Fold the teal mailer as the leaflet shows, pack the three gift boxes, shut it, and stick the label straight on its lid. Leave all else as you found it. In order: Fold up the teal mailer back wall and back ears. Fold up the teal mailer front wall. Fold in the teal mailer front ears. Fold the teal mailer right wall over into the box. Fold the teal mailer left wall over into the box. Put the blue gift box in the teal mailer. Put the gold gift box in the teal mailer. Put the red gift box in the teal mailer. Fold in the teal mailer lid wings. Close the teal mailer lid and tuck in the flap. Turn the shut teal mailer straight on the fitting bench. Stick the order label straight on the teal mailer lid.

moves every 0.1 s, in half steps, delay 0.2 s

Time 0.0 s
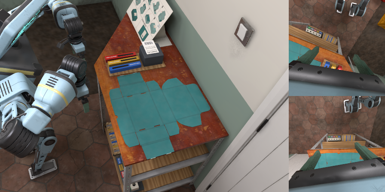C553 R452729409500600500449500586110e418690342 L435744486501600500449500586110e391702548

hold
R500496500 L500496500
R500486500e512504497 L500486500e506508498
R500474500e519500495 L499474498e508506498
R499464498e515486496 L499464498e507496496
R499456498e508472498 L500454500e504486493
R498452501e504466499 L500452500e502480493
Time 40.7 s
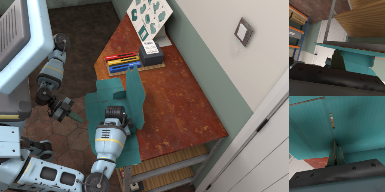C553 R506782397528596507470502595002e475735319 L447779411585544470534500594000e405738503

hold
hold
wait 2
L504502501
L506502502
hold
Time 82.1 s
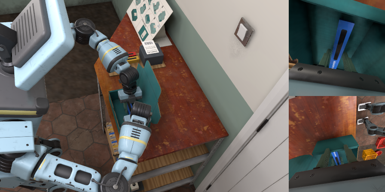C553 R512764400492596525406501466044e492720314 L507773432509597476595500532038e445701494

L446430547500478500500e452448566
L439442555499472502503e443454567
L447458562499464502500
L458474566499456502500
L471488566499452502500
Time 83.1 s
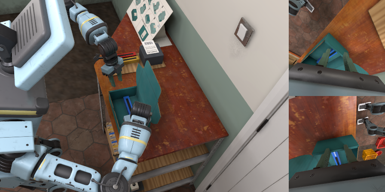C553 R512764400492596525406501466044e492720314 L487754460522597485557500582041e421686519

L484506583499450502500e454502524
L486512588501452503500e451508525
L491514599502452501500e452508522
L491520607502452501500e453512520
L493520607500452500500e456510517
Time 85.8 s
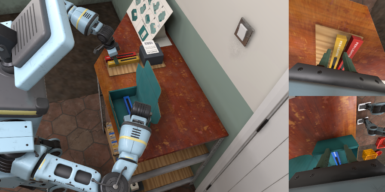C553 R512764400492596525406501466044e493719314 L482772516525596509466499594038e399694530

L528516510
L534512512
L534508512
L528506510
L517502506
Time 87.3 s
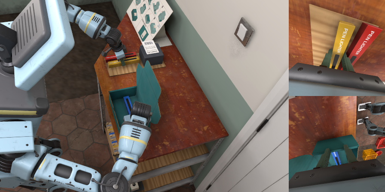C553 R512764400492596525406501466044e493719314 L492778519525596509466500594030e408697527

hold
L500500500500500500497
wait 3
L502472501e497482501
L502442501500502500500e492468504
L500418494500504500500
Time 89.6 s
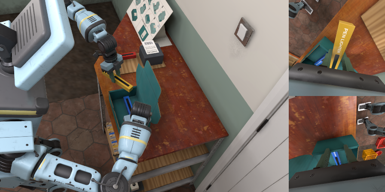C553 R512764400492596525406501466044e493719314 L486754462520597484565499576029e417686522

L531506397500546500500
L532508401500542500500
L531506409498536499500
L525506428500528500500
L514502460500518500500
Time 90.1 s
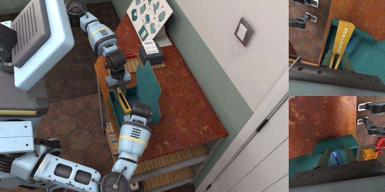C553 R512764400492596525406501466044e493719314 L494756435511597477591499542029e436688506

hold
L502500501
hold
hold
L498530506e499508502
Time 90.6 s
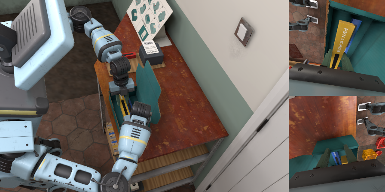C553 R512764400492596525406501466044e493719314 L497756427508597476595500532029e443690498

L497562509e499522502
L497580508
L502580505
L516564508
L532540511
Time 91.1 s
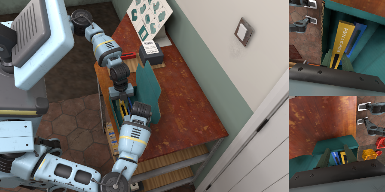C553 R512764400492596525406501466044e493719314 L496769428508597476595500532029e443695498

L548516514
L551506518
L534508512
L511514504502500501509
hold
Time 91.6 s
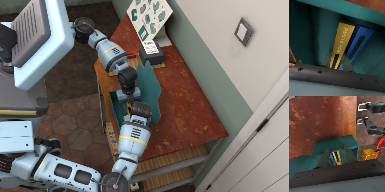C553 R512764400492596525406501466044e493719314 L506777432508597476595500532029e445703493

hold
hold
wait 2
L500476500e501480504
L497450503498498499500e495464515
L481432517498492499500
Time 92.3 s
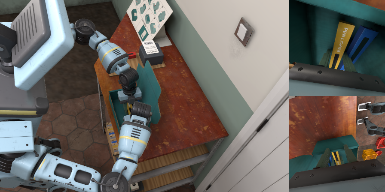C553 R512764400492596525406501466044e493719314 L506778432508597477595500532038e446702493

L464428532500486500500
L450432546500480500500
L445440555500474500503
L451458561499464502500e444462559
L463474565499456502500e444470553
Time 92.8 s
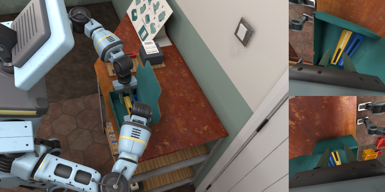C553 R512764400492596525406501466044e493719314 L498760440512597478590499544038e436691507

L473488565499452502500e449482544
L478494562500452500500
L480498563500452500500
L480498565500454500500
L480498571502454501500
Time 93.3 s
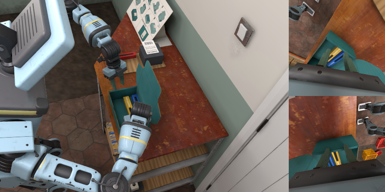C553 R512764400492596525406501466044e493719314 L489755455519597483568499574041e424686517

L480502578502454501500e447494530
L480506588500454500500e443498529
L481508597500456500500e436504531
L479512603499460502500e438508527
L482514606501462503500e443512523
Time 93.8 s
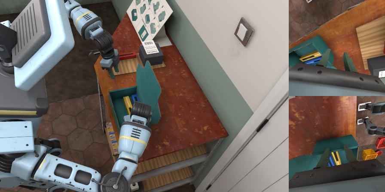C553 R512764400492596525406501466044e493719314 L483755478526596494526500597041e406686527

L485514605502464501500e445510519
L483516604502464501500e448510516
L484514602500466500500e458508511
L482518602500466500500e461508510
L485512592503468499500
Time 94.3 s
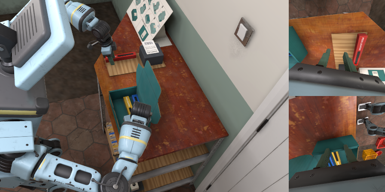C553 R512764400492596525406501466044e493719314 L479758504526597502494500600041e394688531

L487510574502474501500
L494506542500486500500
L499502515
hold
hold
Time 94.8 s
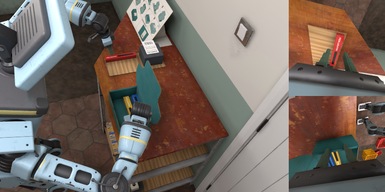C553 R512764400492596525406501466044e493719314 L474761526525597508469500595041e387690533

hold
hold
L525514507
L548526514
L559538518
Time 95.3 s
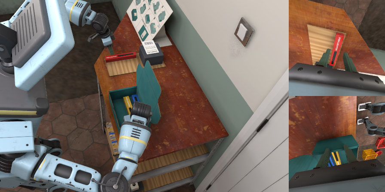C553 R512764400492596525406501466044e493719314 L477762526525596508469500595041e389690533

L561544519
L540546514
L515544505e526514492
L501540503
L500530500
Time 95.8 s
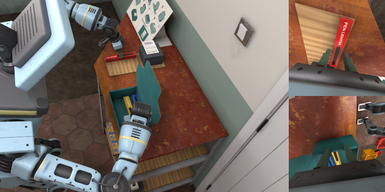C553 R512764400492596525406501466044e493719314 L488773530525597508469500595041e402695529

L500520500
hold
hold
L500500500500500500497
hold
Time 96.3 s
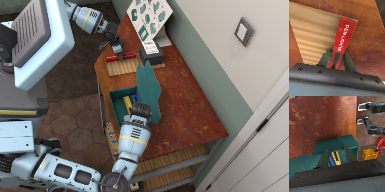C553 R512764400492596525406501466044e493719314 L488777530525596508469500595041e403696529

L500500500500500500497
hold
L502500501500500500497
hold
L503500499500500500497
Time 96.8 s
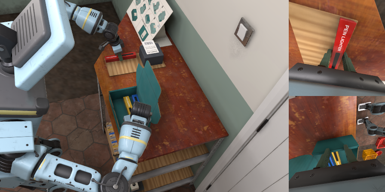C553 R512764400492596525406501466044e493719314 L488777530525596508469500595032e403696529

hold
L500502500500500500497
hold
hold
L500502500499500502497
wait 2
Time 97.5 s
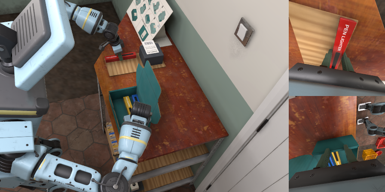C553 R512764400492596525406501466044e493719314 L488777530525596508469500595029e403696529

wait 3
L500504500
hold
hold
L500476500
L500448500
L504420495500502500500
L500416483500506500500e486462504
L493432453500516500500
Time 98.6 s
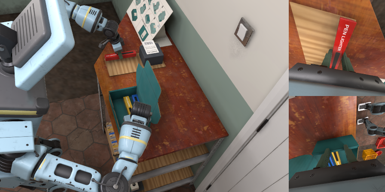C553 R512764400492596525406501466044e493719314 L488770530525597508470500595029e401693530

L486460423500526500500
L485480404500532500500
L484488399500534500500
L485494395499538502500e512490496
L492494396499540502500e522488493
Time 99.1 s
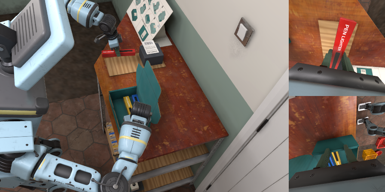C553 R512764400492596525406501466044e493719314 L485757512526596503490499599029e398688531

L499494400499542502500e531494490
L504496404497546501500e536498487
L508498410498546499500e539496484
L511496413498546499500e543494481
L512498415500546500500e548496476
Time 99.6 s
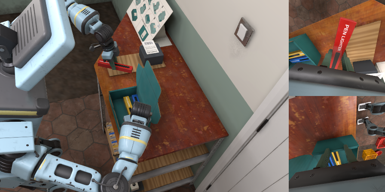C553 R512764400492596525406501466044e493720314 L483755487525597494525499597029e404687528

L512500415500548500500e555496470
L515498412499546502500
L518498411499546502500
L521502403498546499500
L525506403498544499500
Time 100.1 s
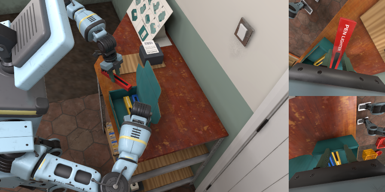C553 R512764400492596525406501466044e493719314 L487754461519597483568499574029e422686519

L529506402500540500500e570508437
L531506403500538500500e568502431
L527506414498534499500
L522504431498528499500
L511504462500516500500
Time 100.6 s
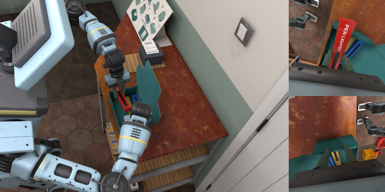C553 R512764400492596525406501466044e493719314 L494756434511597477591500542029e439688502

hold
hold
L501500503
hold
hold
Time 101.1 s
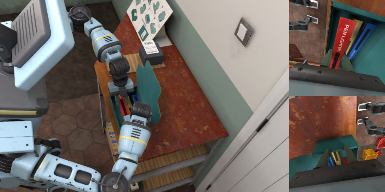C553 R512764400492596525406501466044e493719314 L496757427508597476595500532029e443689498

L502500501
L504498501
hold
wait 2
L500524500
L498550499
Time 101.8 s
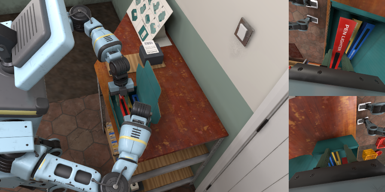C553 R512764400492596525406501466044e493719314 L496756427509597476595500533029e443689498

L498566499500502500500e507530492
L500568500
L500564500
L500558500
L502542501
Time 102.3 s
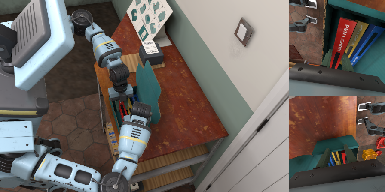C553 R512764400492596525406501466044e493719314 L496771427508597476595500532029e444698497

L501528503500500500509
L500514500
hold
L500500500
hold
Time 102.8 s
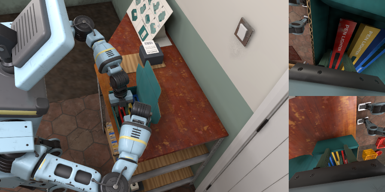C553 R512764400492596525406501466044e493719314 L496779427509597476595499532038e444702496

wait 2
R499490497 L502474501
R501468496499506502497 L501446504500498500500e497464509
R512456489507514504500 L497428522498496499500e481454530
R520458477514520507500 L489424545494492498500e464458549
R527466471518522508500 L485428567491490497500e445466568
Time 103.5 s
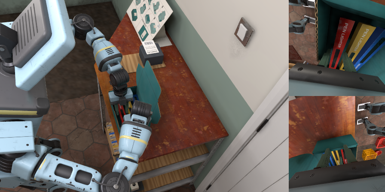C553 R512761400491596525405500468041e493718314 L496773427509597476595499532038e443698497

R531472472518522510500 L481438578490488499500e435474571
R533476471518524510500 L486444588486484497500e427484570
R533474471518524508497 L494450591482480496500
R532474469520524509500 L505458597478476497500
R534474469519524511500 L512466599475472498500
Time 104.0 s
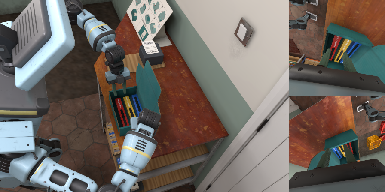C553 R520751392491590543401495490041e489717300 L492753448515593468590500544038e424690518

R538476471519522511500 L519468599473468497500
R540478476520520509504 L521468598472470495503e438512532
R544480488525510508500 L529470593471476492500e452514522
R548486502526498505503 L540476579470486490505e478524509
R549494513525492502500 L551488554470500488500e510532495
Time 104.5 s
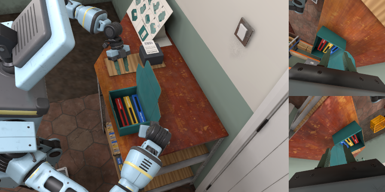C553 R530744384494579561401487508042e485718293 L496743475530582452576510564041e406694528

R539500516518490502500 L554496527475512485500
R520502509511492499500 L535500508487510489500
R505500504
hold
hold
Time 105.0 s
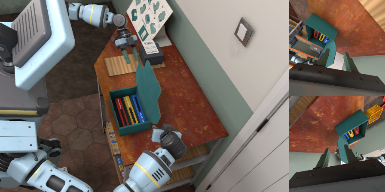C553 R540743387488567573401484499045e487720299 L507741485536567435578516560046e410700526

hold
hold
hold
R499500497
hold
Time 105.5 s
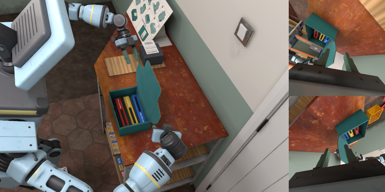C553 R539743387489567573401485499045e487720299 L507740485536567436578516560046e410700526

R500500500
hold
hold
R498502518 L510502484500502500500
R495504539 L518504466
R495506545 L523508459
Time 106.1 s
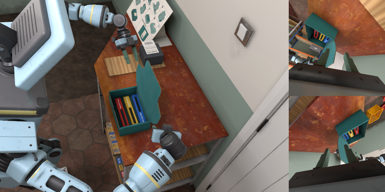C553 R539743388489567573401485499045e487720299 L507740484536567435579515560046e411700525

R493506544 L522508461
R494506542 L521506463
R492504542500500500488 L519504464500500500488e524494487
R492502525 L507502475
R487500506500500500480e500496494 L492498487500500500481
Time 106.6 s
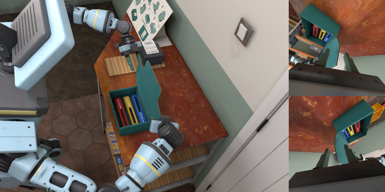C553 R538744400489567573401484499041e490722307 L513742473535568435579516559040e418701522

R485496495 L487496494
R484496497 L487496494
L491498495
R498500499
hold
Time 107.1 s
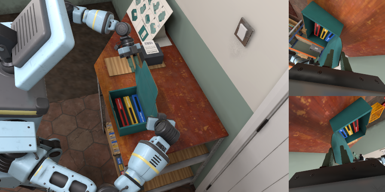C553 R534744401489567573401484499021e489722305 L511742471535568435579516559021e416700523

R500500500500500500478 L500500500500500500478
R500500500
hold
hold
hold
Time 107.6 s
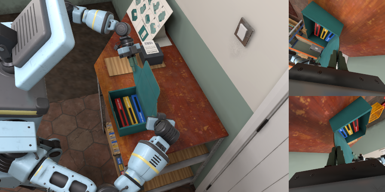C553 R534744401489567573401485499002e489722305 L511741470535567435579516559002e416700523

hold
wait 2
R497502497496516499500 L496502501504484499500
R491500497495530496500 L491502497506468500500
R484500499493540496500 L487502494509458499500
R481500500493546495500 L486502491509454499500e472442514
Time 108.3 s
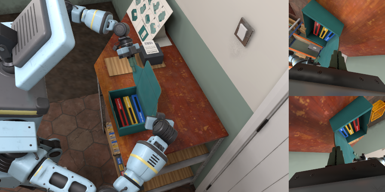C553 R533744401497568573401486509002e488722302 L510741470542568440572514567002e413698524

R483500500496542494500 L488502492509458499500
R485500501496538494500 L489502490507462498500
R486502504498536495500 L489504490507464498500e498478499
R486502504498536495500 L489504488507464498500e502508501
R485502506498538495500 L489504488507462498500e512524496
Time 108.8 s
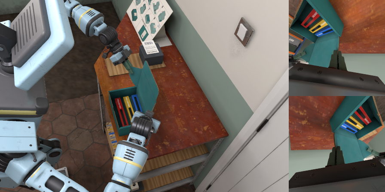C553 R528743401528570566411493545002e485721295 L507741466562570465543507590002e409686526

R485502507500542494500 L490506486508458496500
R485502507500544494500 L493506485506456496500
R484502509503546492500e510524546 L493506483506454494500
R483504511503548492500e510526556 L494506481506452494500
R485504512505548491500e507530566 L496506482505452491500
